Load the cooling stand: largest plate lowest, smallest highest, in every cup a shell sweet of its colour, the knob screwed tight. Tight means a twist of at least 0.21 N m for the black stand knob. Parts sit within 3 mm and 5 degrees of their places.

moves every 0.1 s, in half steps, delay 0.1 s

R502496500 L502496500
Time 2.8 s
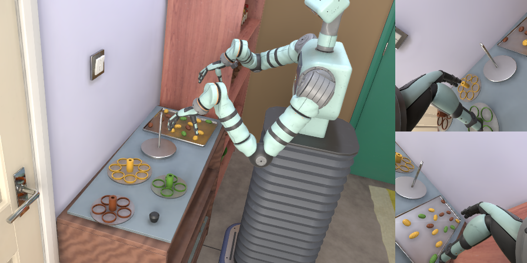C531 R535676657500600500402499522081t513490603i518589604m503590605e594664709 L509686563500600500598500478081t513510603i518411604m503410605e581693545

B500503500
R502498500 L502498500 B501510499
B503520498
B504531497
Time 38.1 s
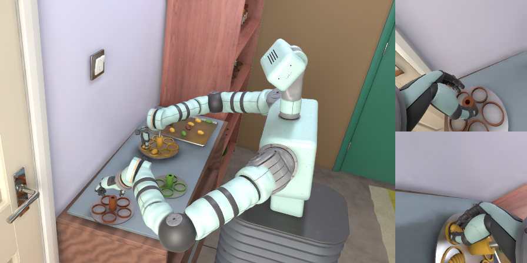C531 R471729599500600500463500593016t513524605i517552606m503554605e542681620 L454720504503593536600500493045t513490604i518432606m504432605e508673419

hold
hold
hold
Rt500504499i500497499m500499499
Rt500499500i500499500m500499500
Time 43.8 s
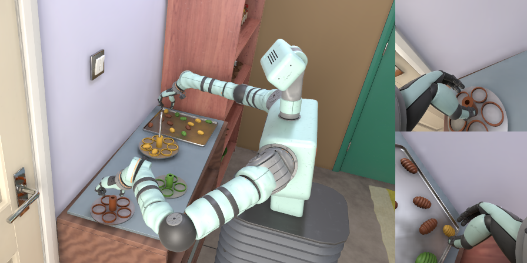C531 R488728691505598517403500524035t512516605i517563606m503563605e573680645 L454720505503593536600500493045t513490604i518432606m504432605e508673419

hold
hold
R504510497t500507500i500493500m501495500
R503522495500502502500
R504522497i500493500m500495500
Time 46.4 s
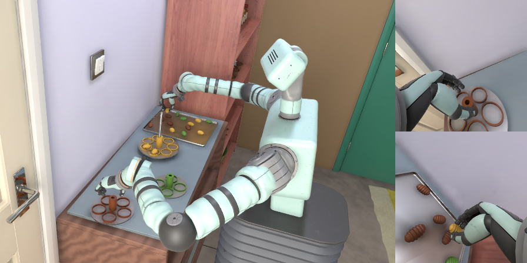C531 R489724674505599513407499538016t513524605i518552606m503554605e582678649 L454720505503593536600500493045t513490604i518432606m504432605e508673419

R510494395492524501500
R510494395492524503500
R512492393492522503500
R512492395494522503500
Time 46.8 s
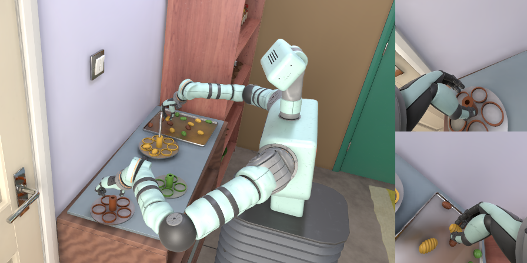C531 R491723651504600507416500554016t513524605i518552606m503554605e584680648 L454720505503593536600500493045t513490604i518432606m504432605e508673419

R510494395494524503500
R510500397494524503500
R511506403494522503500
R508518424494516503500
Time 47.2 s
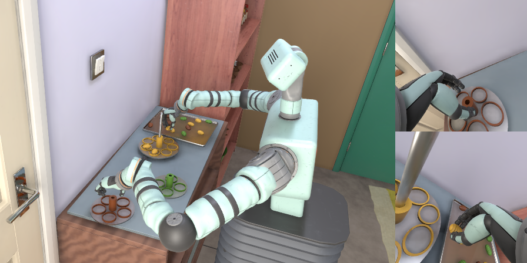C531 R493723628502600503426499568016t513524605i518552606m503554605e577686644 L454720505503593536600500493045t513490604i518432606m504432605e508673419

R506526450496510503500
R504524475498506500500
R503516491
R502506500
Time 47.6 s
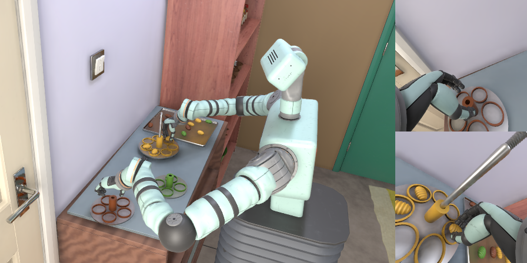C531 R494728616500600500433500574016t513524605i518552606m503554605e573692639 L454720505503593536600500493045t513490604i518432606m504432605e508673419

R502500500
hold
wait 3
R502498502
hold
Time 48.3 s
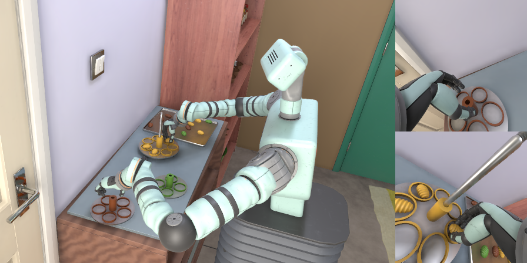C531 R494729616500600500433500574016t513524605i518552606m503554605e573692639 L454720505503593536600500493045t513490604i518432606m504432605e508673419

hold
hold
Rt501504499i499497499m500499500
Rt500501500i500499500m500499500
Rt500499500i500501500m500501500
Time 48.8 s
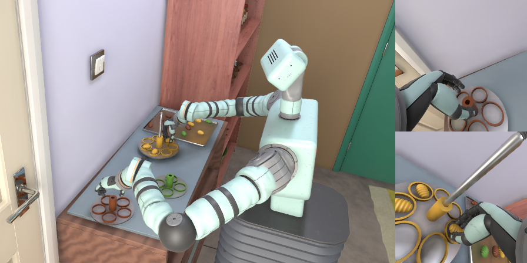C531 R494729616500600500433500574017t513524605i518552606m503555605e573692639 L454720505503593536600500493045t513490604i518432606m504432605e508673419

Rt500498500i500502500m500502500
Rm500503500
Rm500502500
Ri500501500m500500499
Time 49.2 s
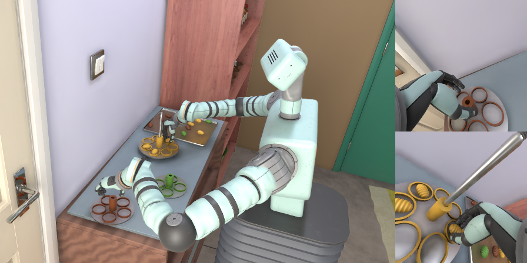C531 R494729616500600500433500574020t513522605i518554606m503556605e573692639 L454720505503593536600500493045t513490604i518432606m504432605e508673419

Rm500499500
R502494500i500502500
R502490500
R502482500
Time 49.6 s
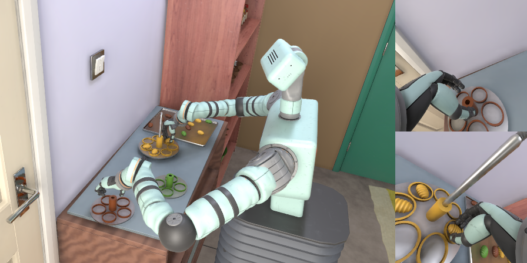C531 R494728616500600500433500574021t513522605i518556606m503556605e573692639 L454720505503593536600500493045t513490604i518432606m504432605e508673419

R502474500t500501500
R502470500
R502472500
R502478500
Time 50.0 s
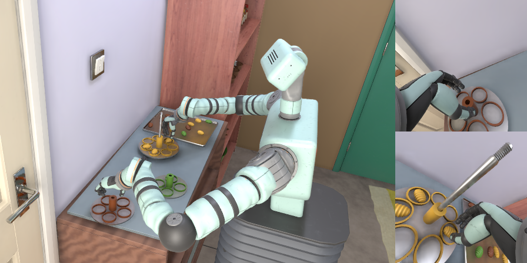C531 R494723616500600500433500574021t513523605i518556606m503556605e572690640 L454720505503593536600500493045t513490604i518432606m504432605e508673419

hold
hold
hold
R503498508500492500500t500495500i500504500m500505500
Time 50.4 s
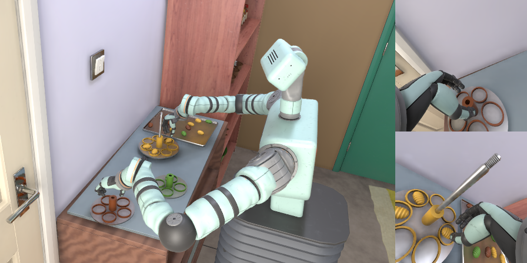C531 R494722616500600500433500574020t513523605i518556606m503556605e572690640 L454720505503593536600500493045t513490604i518432606m504432605e508673419

R504498514500482500500t500492500i500507500m500508500
R505498521500474500500
R506498525500468502500
R506500527498466502500
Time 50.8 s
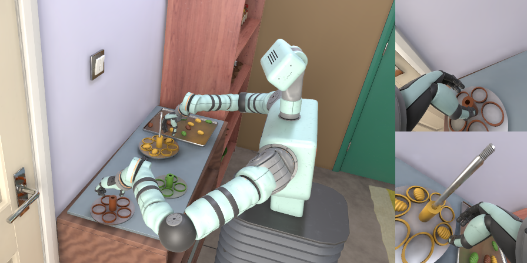C531 R495722620501600500422500563034t513516605i518562606m503563605e576688643 L454720505503593536600500493045t513490604i518432606m504432605e508673419

R505500530498464500500
R505498530500464500500
R506498527500464502500
R506500527500464502500
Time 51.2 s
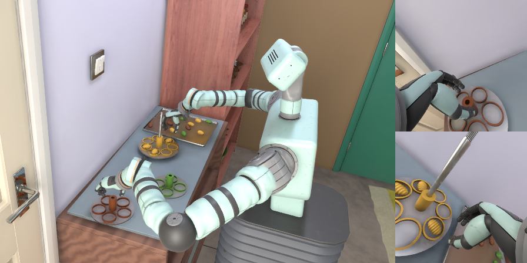C531 R496723626500600500408500540036t513515605i518563606m503564605e585684647 L454720505503593536600500493045t513490604i518432606m504432605e508673419

R504498528500464500500
R505498530500464500500
R505500530500464500500
R506502527500464500500
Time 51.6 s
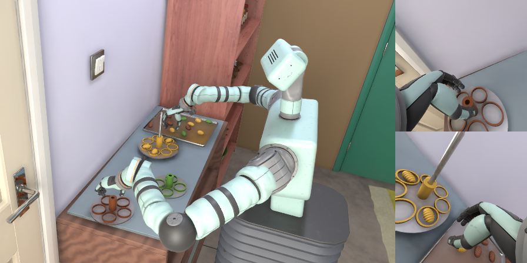C531 R497724633501600500401501510036t513515605i518563606m503564605e591680650 L454720505503593536600500493045t513490604i518432606m504432605e508673419

R506500527500464502500
R504500528500464502500
R504502528500464500500
R506504527500466500500
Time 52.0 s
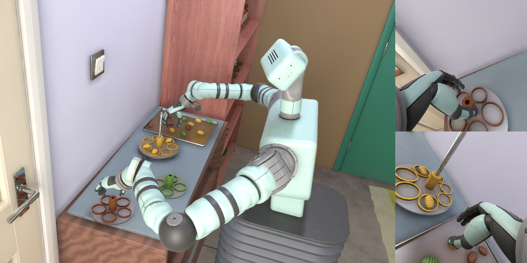C531 R497725640500600500401500483036t513515605i518563606m503564605e593678650 L454720505503593536600500493045t513490604i518432606m504432605e508673419

R506506525500468502500
R503508520500472502500
R502508516502478500500
R504506510502486500500
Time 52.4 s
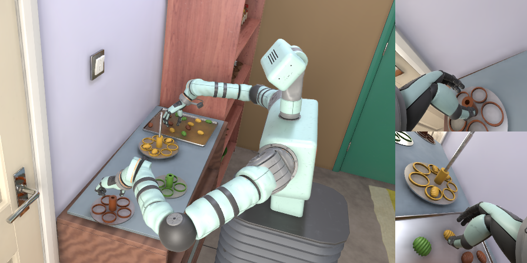C531 R498727644500600500407500464036t513515605i518563606m503564605e592680650 L454720505503593536600500493045t513490604i518432606m504432605e508673419

R503506504
R502502500500498500500
hold
hold
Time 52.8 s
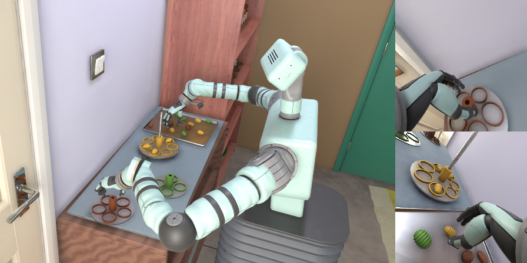C531 R498728645500600500408500460036t513515605i518563606m503564605e591681649 L454720505503593536600500493045t513490604i518432606m504432605e508673419

hold
R502510498500502500500t500507500i500493500m500495500
R502522498
R502524500500502500500t500507500i500493500m500495500
R504518499500504500500t500506500i500493500m500495500
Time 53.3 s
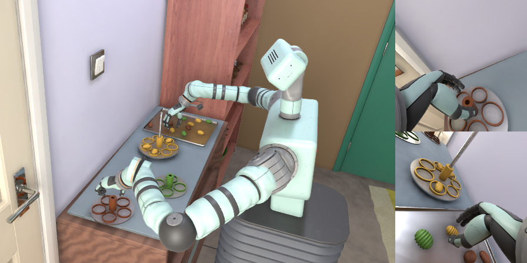C531 R498732645500600500408500461026t513521605i518557606m503560605e591683649 L454720505503593536600500493045t513490604i518432606m504432605e508673419

R504508497t500505500i500493500m500495500
R502500498t500504500i500493500m500495500
Rt500500499i500498499m500495500
Rm500495500
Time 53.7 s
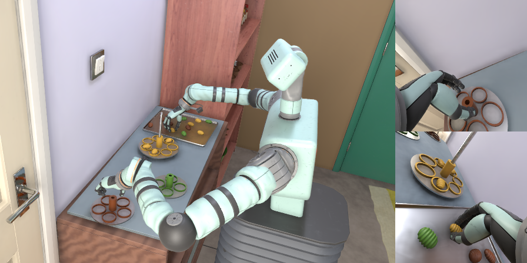C531 R498734645500600500407500462017t513524605i518553606m503555605e591684648 L454720505503593536600500493045t513490604i518432606m504432605e508673419

R502492500t500503499i499497499m500499500
R502484500t501508499i499493499
R502470500t501511498i499492498m500500499
R502460498m500498499
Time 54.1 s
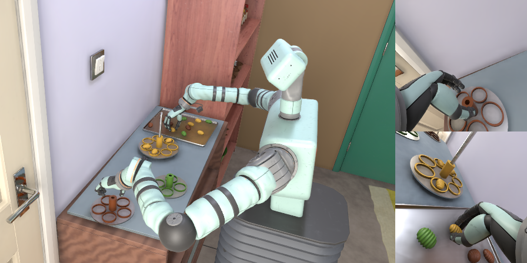C531 R498733645500600500407500462016t513523605i518551606m503553606e591683649 L454720505503593536600500493045t513490604i518432606m504432605e508673419

R502470498
Ri500493498
Rm500498499
hold
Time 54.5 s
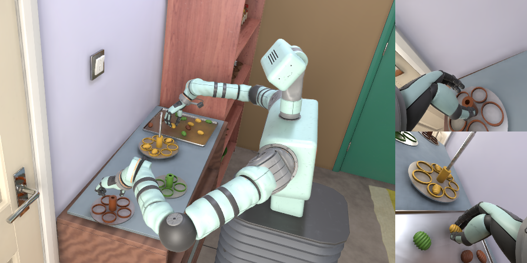C531 R498727645500600500407500462015t512524605i518551606m503553605e591680650 L454720505503593536600500493045t513490604i518432606m504432605e508673419

Rt501506498i500495498
Rt500502500i500498500m500499500
R502500498t500499500i500501500m500501500
R502502498t500499500i500502500m500502500
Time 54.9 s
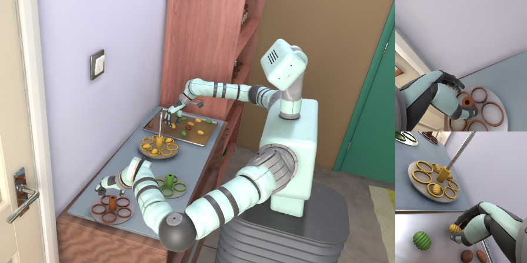C531 R498727645500600500407500462016t512524605i518551606m503553605e591680650 L454720505503593536600500493045t513490604i518432606m504432605e508673419

R502502500t500498500i500502500m500503500
Rt500498500i500503500m500503500
Rt500495500i499507500m500506500
Rt501492500i499511499m500509500
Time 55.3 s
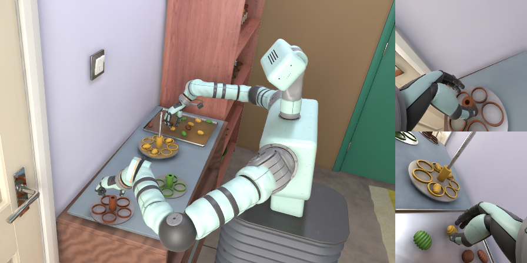C531 R498728645500600500407500462021t512521605i518554606m503556605e591681649 L454720505503593536600500493045t513490604i518432606m504432605e508673419

Rt501494500i500509499m500507500
hold
hold
R504496497502498502500
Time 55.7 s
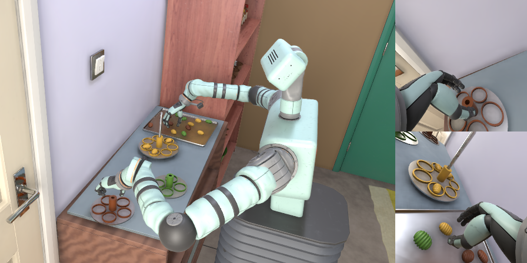C531 R498728645500600500407500462036t513515605i518563605m503564605e591681649 L454720505503593536600500493045t513490604i518432606m504432605e508673419

R508498489502494502500
R511498482500490500500
R509498482500490500500
R506498489500494500500
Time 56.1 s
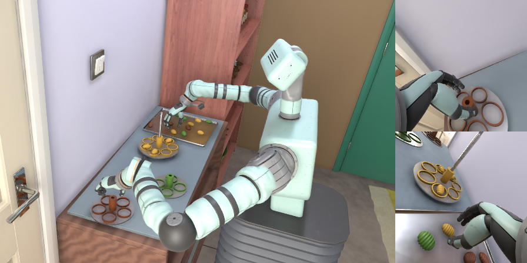C531 R499729643500600500409500458036t513515605i518564605m503564605e592681649 L454720505503593536600500493045t513490604i518432606m504432605e508673419

hold
R502496498500498500500
R502496498
hold
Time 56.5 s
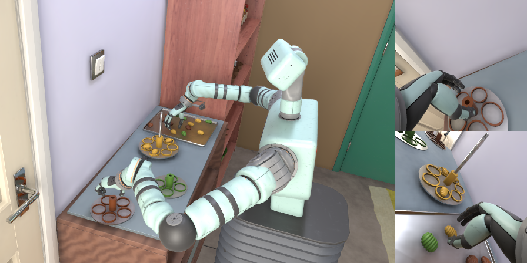C531 R500729642500600500410500456036t513515605i518564605m503564605e593681649 L454720505503593536600500493045t513490604i518432606m504432605e508673419

hold
hold
R502510500t500507500i500495500m500495500
R502520500
R502520498t500507500m500495500
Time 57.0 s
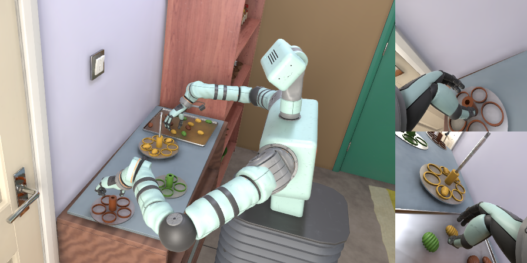C531 R500731642500600500411500455032t513518605i518562605m503562605e593682649 L454720505503593536600500493045t513490604i518432606m504432605e508673419

R502516498t500506500i500495500m500495500
R502508500t500505500i500495500m500495500
R502502500t500505500m500495500
Rt500505500i500495500m500495500
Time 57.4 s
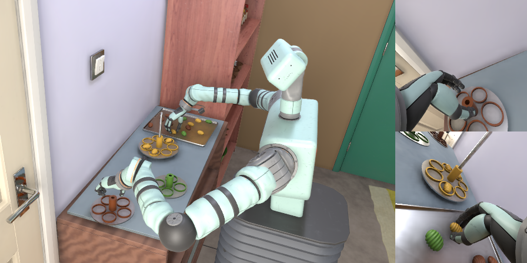C531 R500734642500600500411500455019t513524605i518556605m503556605e592684648 L454720505503593536600500493045t513490604i518432606m504432605e508673419

R502496498t500502499i500499500m500499500
R502492498t500506498i500498499m500498499
R502484500t500509497i499497498
R502470500t500508498
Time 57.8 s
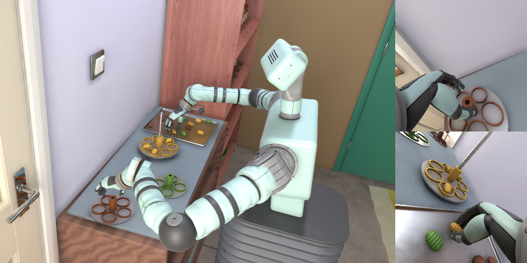C531 R500733642500600500411500455017t513526605i518555605m503555606e592684648 L454720505503593536600500493045t513490604i518432606m504432605e508673419

R502460498i500495499m500496499
R502470498
hold
hold
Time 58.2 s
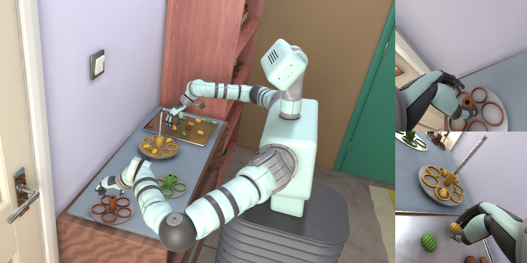C531 R500728642500600500410500455016t513526605i518554605m503555606e593681650 L454720505503593536600500493045t513490604i518432606m504432605e508673419

R502496500
R502494498
R496488488500504500500
R486482478500508500500
R469480456500512500500
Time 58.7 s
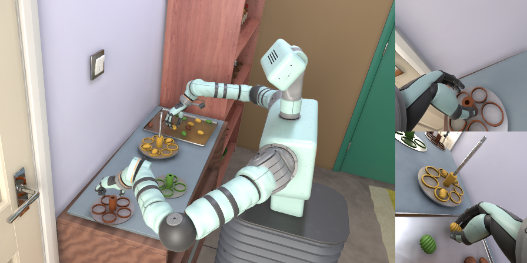C531 R499726640500600500410500457016t513526605i518554605m503554606e591680650 L454720505503593536600500493045t513490604i518432606m504432605e508673419

R455482434500518500500
R446488423500522500500
R446496423500524500500
R458512438500518500500
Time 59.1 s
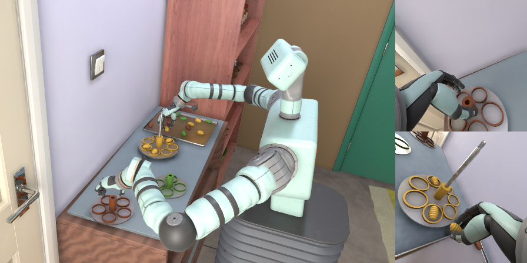C531 R490724629500600500405500468016t513526605i518554605m503554606e584681648 L454720505503593536600500493045t513490604i518432606m504432605e508673419

R473524460500512500500
R489522481
R499514494500502502500
R502506498
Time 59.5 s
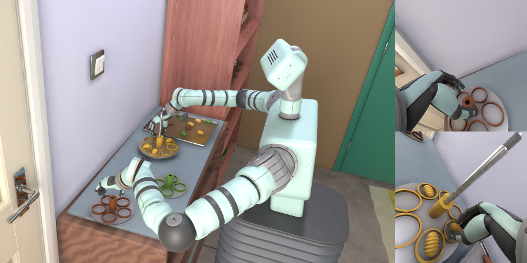C531 R483729619501600500402501478016t513526605i518554605m503554606e576685644 L454720505503593536600500493045t513490604i518432606m504432605e508673419

hold
hold
Rt501506499i499497500m501497499
Rt500502500i500499500m500499500
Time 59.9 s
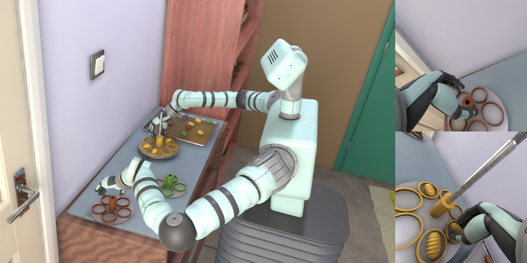C531 R483729619500600500402500478016t513526605i518554605m503554606e576686644 L454720505503593536600500493045t513490604i518432606m504432605e508673419

Rt500499500i500501500m500501500
Rt500499500m500502500
Rt500498500i500502500m500502500
Ri500502500m500502500
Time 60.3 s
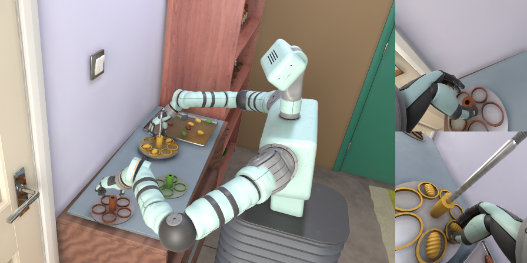C531 R483729619500600500402500478019t513524605i518555605m503556606e576686644 L454720505503593536600500493045t513490604i518432606m504432605e508673419

hold
Rt500498500i500500499
Ri500499500m500499500
R502492500t500499499m500499499
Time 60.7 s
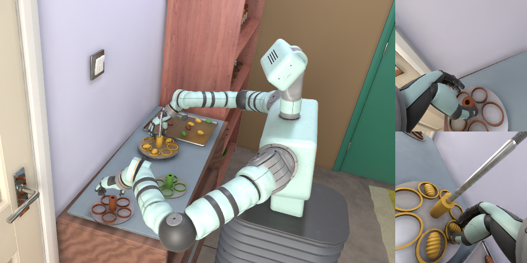C531 R483729619500600500402500478022t513523605i518557605m503557606e576686644 L454720505503593536600500493045t513490604i518432606m504432605e508673419

R502486500
R502478500
R502470498
R502470498
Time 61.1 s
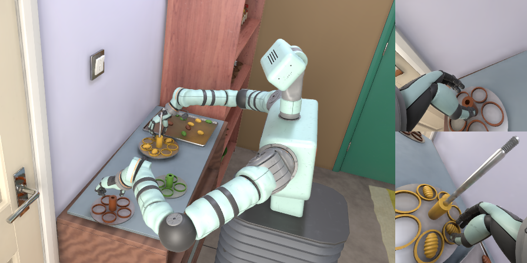C531 R483726619500600500402500478021t513522604i518556605m503556605e576685644 L454720505503593536600500493045t513490604i518432606m504432605e508673419

R504476499
R502484500
R502492500
hold
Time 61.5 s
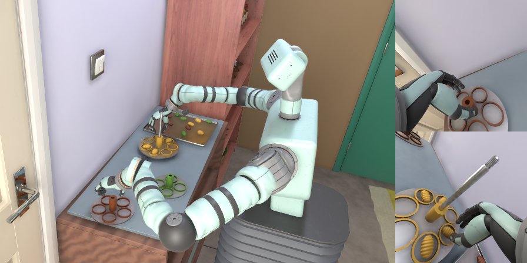C531 R483722619500600500402500478022t513522604i518556605m503556605e576682645 L454720505503593536600500493045t513490604i518432606m504432605e508673419

hold
R514498514500492500500t500497500i500504500m500503500
R530498534502482500500t500493500i500508500m500507500
R544498550502474502500
R552500561502470502500
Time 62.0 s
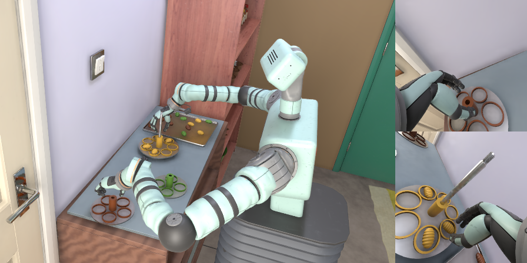C531 R486723622500600501404500472027t513520604i518559605m503559605e579681647 L454720505503593536600500493045t513490604i518432606m504432605e508673419

R555500566502466502500
R557500568502464502500
R557500568505464503500
R557500568505466503500
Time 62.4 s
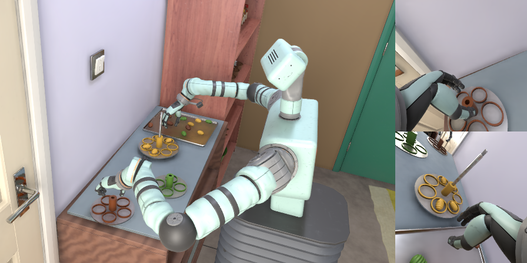C531 R497723637498600502414500449036t513515604i518564605m503563605e590678650 L454720505503593536600500493045t513490604i518432606m504432605e508673419

R557500568504466501500
R557502568502464502500
R557504566503464504500
R554506562505466503500
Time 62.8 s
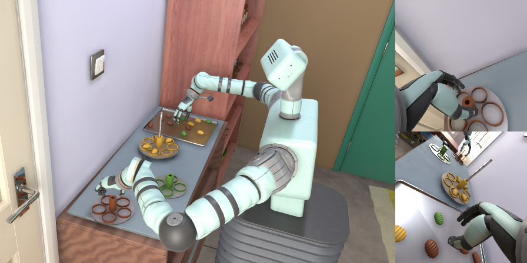C531 R510724652495600504430499428036t513515604i518564605m503563605e597677651 L454720505503593536600500493045t513490604i518432606m504432605e508673419

R544510550504474501500
R532514536502482500500
R517514520502488500500
R507510507
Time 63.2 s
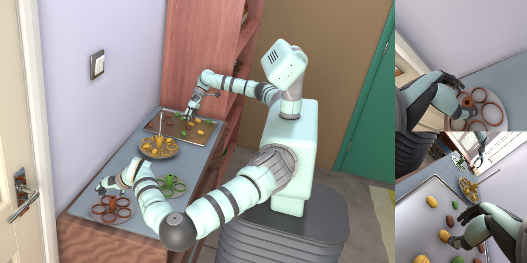C531 R520727664492600504447499415036t513515604i518564605m503563605e597678651 L454720505503593536600500493045t513490604i518432606m504432605e508673419

hold
hold
R502496498
hold
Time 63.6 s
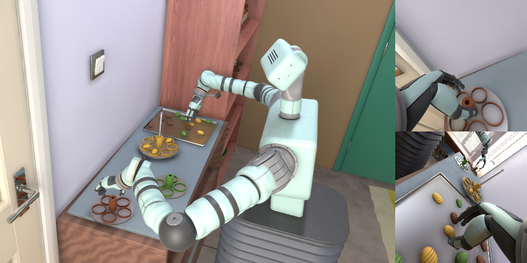C531 R520729665492600504448500414036t513515604i518564605m503563605e597678651 L454720505503593536600500493045t513490604i518432606m504432605e508673419

hold
hold
hold
R501496496
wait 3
R504510499503496506500t500505500i500495500m500495500
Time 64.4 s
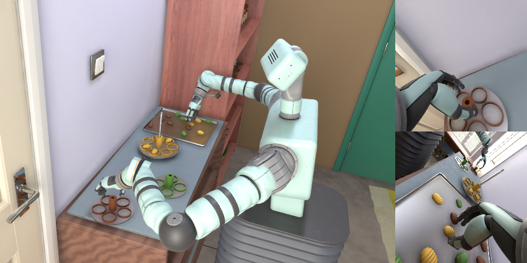C531 R520729664492600504448500414036t513515604i518564605m503563605e597678651 L454720505503593536600500493045t513490604i518432606m504432605e508673419

R506522499505494509500
R506524499505494509500i500495500
R504516499505496509500t500504500i500495500m500495500
R504508497t500503500i500495500m500495500
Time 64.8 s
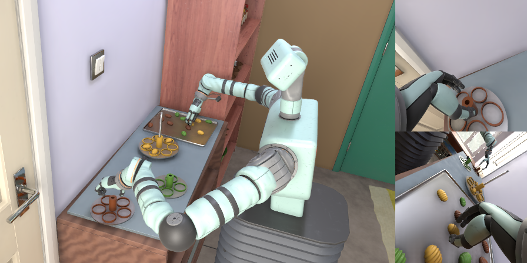C531 R520733665487599507451500413027t513520604i518559605m503559605e599681650 L454720505503593536600500493045t513490604i518432606m504432605e508673419

R502500498502498502500t500503500i500495500m500495500
R502498498t500503500i500495500m500495500
R502496498t500503500i500495500m500495500
R502490498t500499500m500495500
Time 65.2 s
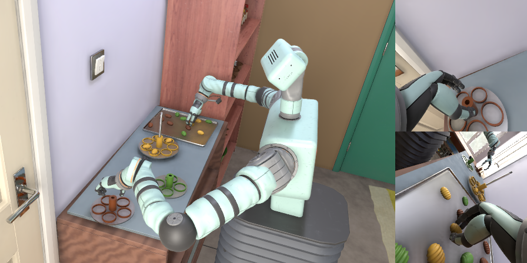C531 R521734665485598508453500412018t513523604i518553606m503553605e600682650 L454720505503593536600500493045t513490604i518432606m504432605e508673419

R502484498t500503499i500498499m500500499
R502470498t500507498i499497498m500500499
R504460497
R504470497t501508498i500496499m500498499
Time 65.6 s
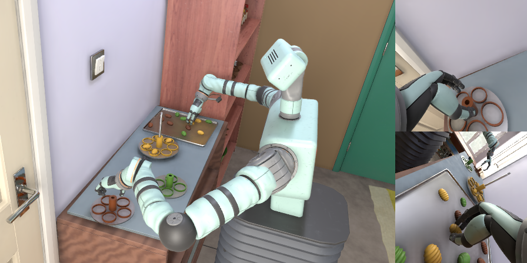C531 R521730665485598509453500412017t513523604i518552605m503552605e601679651 L454720505503593536600500493045t513490604i518432606m504432605e508673419

Rt501507499
hold
hold
R496490488498498500500
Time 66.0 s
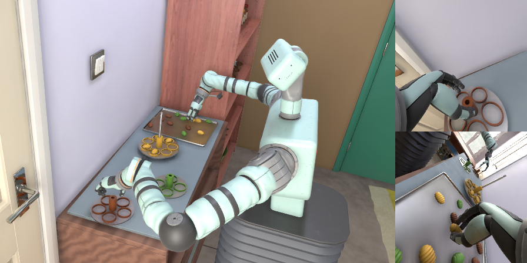C531 R521728665485598509452500412016t513524604i518552605m503552605e601678651 L454720505503593536600500493045t513490604i518432606m504432605e508673419

R491482471498494498500
R483480446499488496500
R476484423499484494500
R471488407497480492500
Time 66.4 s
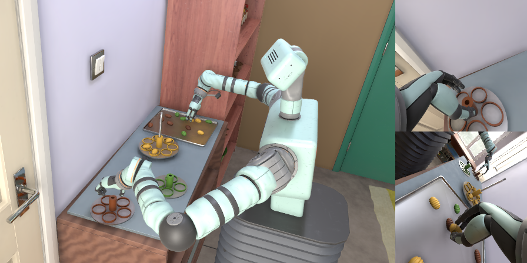C531 R518725658486599507457500410016t513524604i518552605m503552605e599678651 L454720505503593536600500493045t513490604i518432606m504432605e508673419

R468490400495478493500
R468490400497478492500
R469490402497478492500
R469490402497478492500
